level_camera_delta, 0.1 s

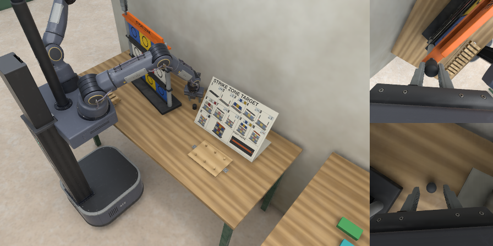R 56 1152 1265, 8 96 28, 97 0 -25, 50. L -362 737 1627, 0 100 0, -25 0 -97, 26. Base. Camera 1227, 0 73 68, 100 1 0

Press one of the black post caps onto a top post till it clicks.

R500500500 L500505500500500500486 B500500500
